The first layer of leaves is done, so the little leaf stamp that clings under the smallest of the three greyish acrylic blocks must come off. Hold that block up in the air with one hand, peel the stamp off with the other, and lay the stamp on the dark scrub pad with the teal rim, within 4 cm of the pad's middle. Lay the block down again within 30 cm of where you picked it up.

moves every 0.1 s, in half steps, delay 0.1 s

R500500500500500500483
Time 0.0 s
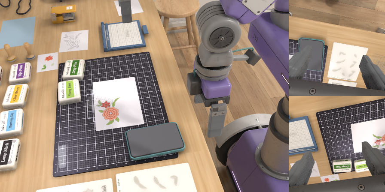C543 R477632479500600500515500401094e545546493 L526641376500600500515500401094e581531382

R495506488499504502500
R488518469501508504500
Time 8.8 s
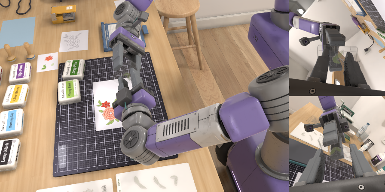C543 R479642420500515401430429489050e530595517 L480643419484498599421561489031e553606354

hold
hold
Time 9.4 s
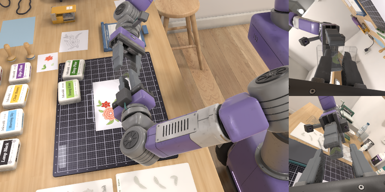C543 R479643420500515401430429489050e530595517 L480644419485498599421561489023e553606354

L500500500500500500496
hold
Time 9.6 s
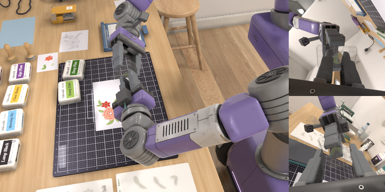C543 R479642420500515401430429489050e530595517 L480644419485498599421561489019e553606354

hold
L501500498494500498506
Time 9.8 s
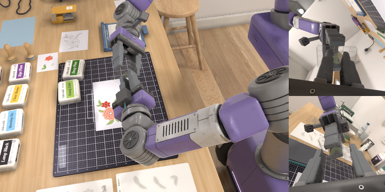C543 R479643420500515401430429489050e530595517 L480644419485498599421561489018e553606354

L499500496488498498500
L500498494482500497500
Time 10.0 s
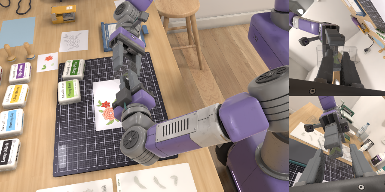C543 R479643420500515401430429489050e530595517 L480644419484499599422561488018e553605354

L502500492480500496500
L504500487476500497500
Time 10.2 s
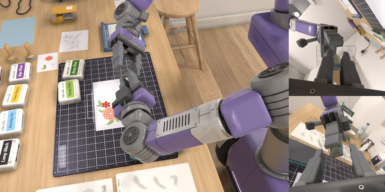C543 R479642420500515401430429489050e530595517 L480644418484506599422561484018e553601354

L503500482472500496500
L503498478470500495500
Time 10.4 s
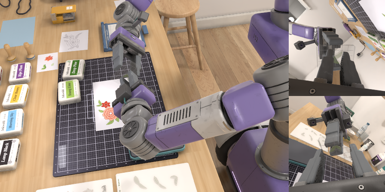C543 R479643420500515401430429489050e530595517 L480644417484515598423560478018e554596353

L503498476470500495500
L504498480476500497500
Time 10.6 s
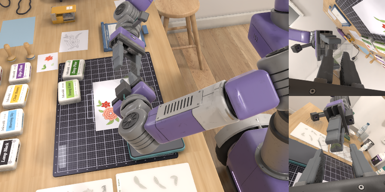C543 R479642420500515401430429489050e530595517 L481643414484526595424559472018e554590353

L502500486484500497500
L502500494492500498500
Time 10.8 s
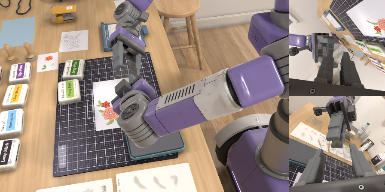C543 R479642420500515401430429489050e530595517 L481643412485535592425557466018e555585354

L501500498
hold
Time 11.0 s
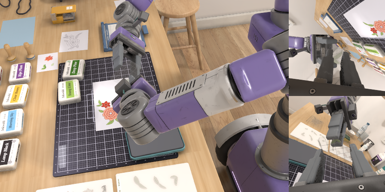C543 R479643420500515401430429489050e530595517 L481643411485538591426556464018e555583354

hold
R496506501508498502500 L502506499494500500500
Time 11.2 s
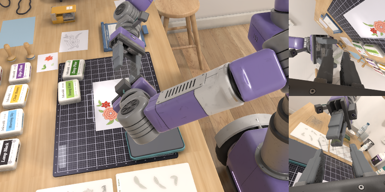C543 R479643420500515401430429489050e530595517 L481643411485539591426556464018e555583354

R491512503515496505500 L506512495486500498500
R486518504523496507500 L509518492480500496500
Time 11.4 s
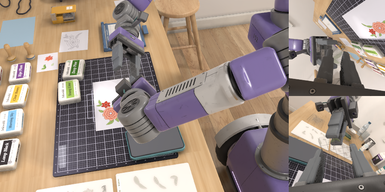C543 R478643420501519402431429485050e529594516 L482644411485542590426555462018e555583354

R486524506531496509500 L512524489474500496500
R484524506534496510500 L512526487472500496500
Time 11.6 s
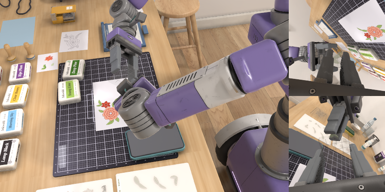C543 R477646421502528404433429478050e529591514 L483647410486549586427553458018e555580355

R482524505534496510500 L512526487472500496500
R481524507533496510500 L512526487470500495500
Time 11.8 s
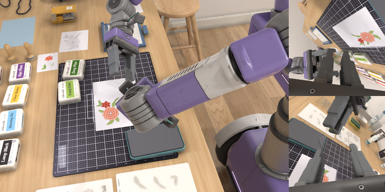C543 R475648421502541409437430467050e528587510 L484649408487558580427549452018e555576357

R481524509533494510500 L513526485470500495500
R481524509534494510500 L513526485472500496500
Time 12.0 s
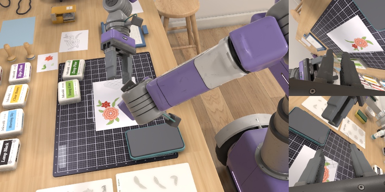C543 R473651422502552414440432458050e528583506 L485652407488567573428545447018e555573359

R481524507534496512500 L513526485473500494500
R481524509534496512500 L513524485471500493500
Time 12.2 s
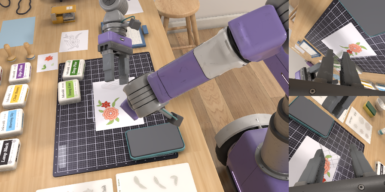C543 R471654423502562422444436447050e527581500 L487655405489574566429540442018e555570361

R480522511533494510500 L513524485470500495500
R483522509533494510500 L513524485470502495500
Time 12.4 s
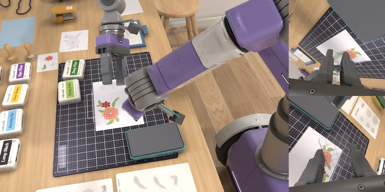C543 R469656424500572430448441439050e527578495 L488658404491582557430535438018e554567365

R483522509534496510500 L515524486470502495500
R480522511534496510500 L513524485472500496500
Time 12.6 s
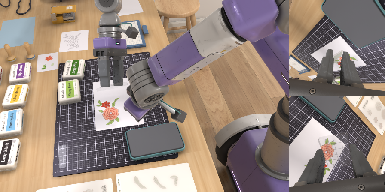C543 R467659425499580440451447431050e527577490 L490661402493588548430530435018e554564368

R480520511533496510500 L513522483472500496500
R480522511533496510500 L513522483470500495500
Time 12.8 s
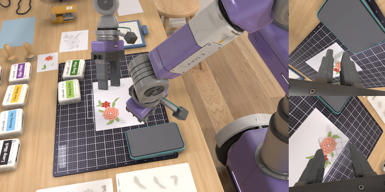C543 R464661427496587451454455423050e528576484 L491663400494592538430524432018e553562373

R480520511534494510500 L513522485470500495500e489484557
R480520511534494510500 L513522485470500495500
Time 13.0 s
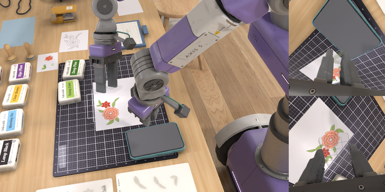C543 R462664428494592462457463418050e528577478 L493665398496596528431517430018e552560377

R480518511533496510500 L513522485472500496500
R480518511533496510500 L513526485474500496500
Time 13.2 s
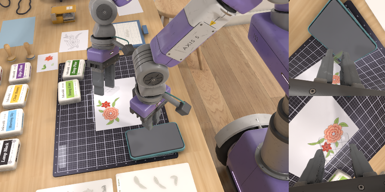C543 R460666429491596474460472412050e528578472 L494668397497599517431510428018e551559384

R479518513534494510500 L511528485476500497500
R479522513534494512500 L507534490482500497500
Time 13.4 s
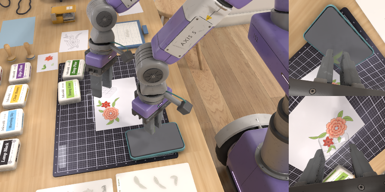C543 R458668430488598486463482409050e529581466 L495671395498600508431504428018e550559389

R480526511530496511500 L506540494488500498500
R486532506523498507500 L503534497
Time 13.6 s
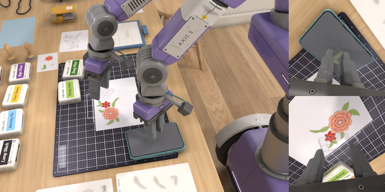C543 R455670432484599498465492407050e530585461 L496675394500600502431501427018e548561393

R493536504515498505500 L500522500
R497524503 L500510500
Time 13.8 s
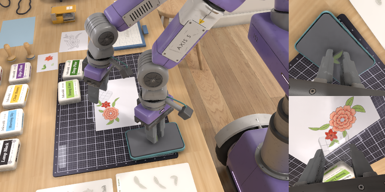C543 R454674432482598505466499406050e530591457 L496678394500600500431500428018e547563395

L500504500
hold
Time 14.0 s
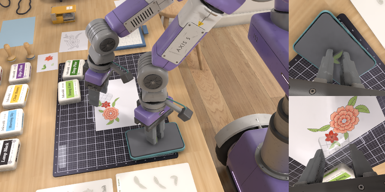C543 R454676432481598507467500406050e531594456 L496679394500600500431500428018e546564395

hold
L500500500500500500518
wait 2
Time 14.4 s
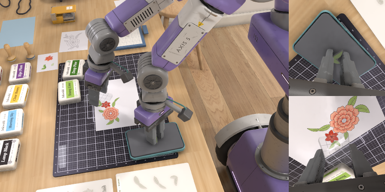C543 R454676432481598507467500406050e531594456 L496679394500600500431500427018e546564395

hold
hold
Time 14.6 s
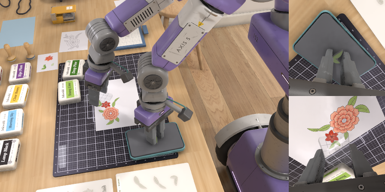C543 R454676432481598507467500406050e531594456 L496679394499600500431500428026e546564395

hold
R500502500 L500496500
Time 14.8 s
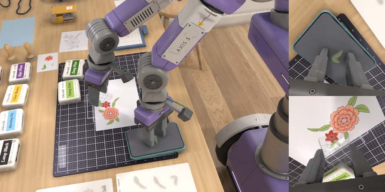C543 R454676432481598507467500406050e531594456 L496679394499600500431500428036e546564395

R500510500 L500476500
R500518500 L500450500
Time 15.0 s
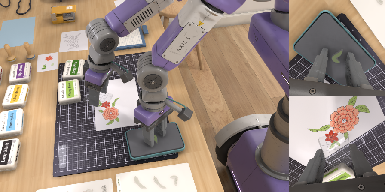C543 R454676432481598507467500406050e531594456 L496678394500600500431500428036e546564395

R500524500 L500424500
R500524500 L502412501
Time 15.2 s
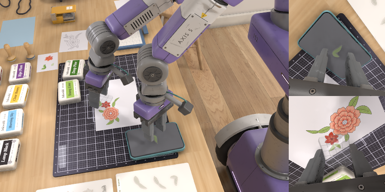C543 R454678432481598507467500406050e530596456 L496672394499600500431500427036e548560394

R500518500 L500424500
R498510499 L500446500
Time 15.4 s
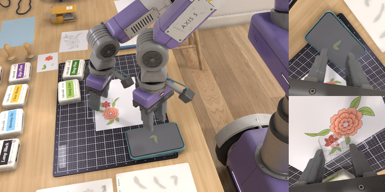C543 R454681433481598507467500406050e530598456 L496662394499600500431499427036e552554394

L500472500
R500502500
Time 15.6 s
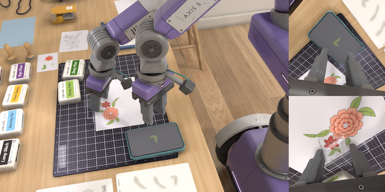C543 R454682432481598507467500406050e530600456 L496657394499600500431499427036e554551394

hold
hold
hold
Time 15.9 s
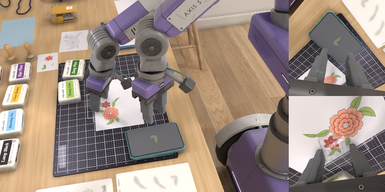C543 R454682432481598507467500406050e530600456 L496656394499600500431500427036e555550394

R500502500502500501519
hold
hold
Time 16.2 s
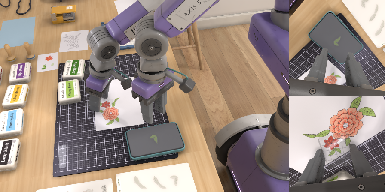C543 R454682432481598507467500406050e530600456 L496656394499600500431500427036e555550394

hold
hold
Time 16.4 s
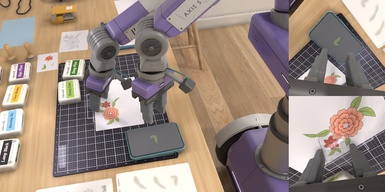C543 R454682432481598507467500406050e530600456 L496656394499600500431500427036e555550394

hold
R500494500
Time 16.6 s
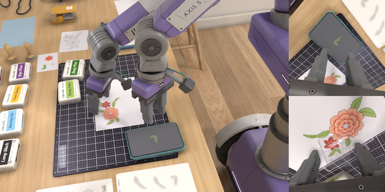C543 R454682432481598507467500406069e530600456 L496657394499600500431500427036e555550394

R502474499
R504450499
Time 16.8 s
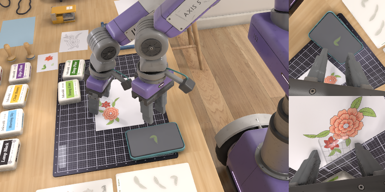C543 R454682432481598507467500406069e530600456 L496657394499600500431500427036e555550394

R507426498
R509412497
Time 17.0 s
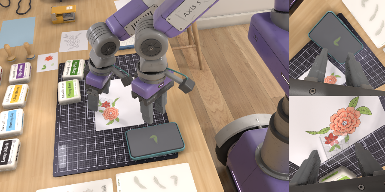C543 R454677432480598507467500406069e531594456 L496657394500600500431500427036e555550394

R507422496
R506446500
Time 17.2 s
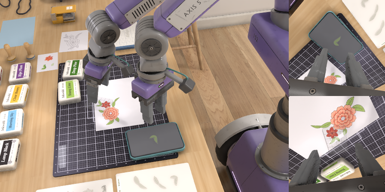C543 R455667432480598507467500406069e532585456 L496657394500600500431500427036e555550394

R504474501
hold
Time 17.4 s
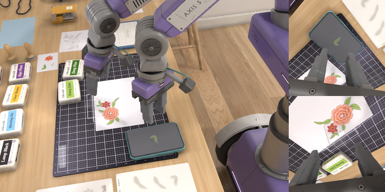C543 R456661432480598507467500406069e533581456 L496656394499600500431500427036e555550394

hold
hold
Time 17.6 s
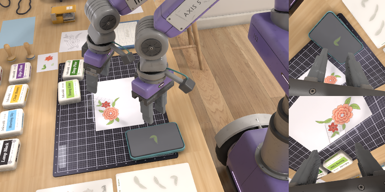C543 R456660432481598507467500406069e533580456 L496657394499600500431500427036e555550394

hold
hold
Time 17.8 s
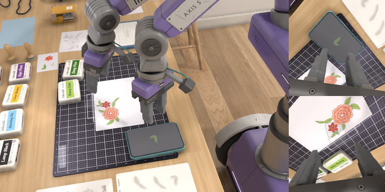C543 R456660432481598507467500406069e533580456 L496657394499600500431500427036e555550394

hold
hold
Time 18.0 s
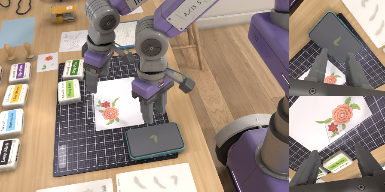C543 R456660432481598507467500406069e533580456 L496657394499600500431500427036e555550394

hold
hold
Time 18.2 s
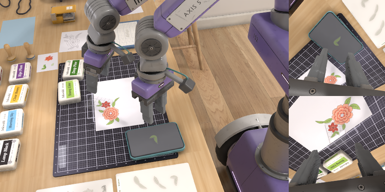C543 R456660432481598507467500406069e533580456 L496657394499600500431500427036e555550394

done
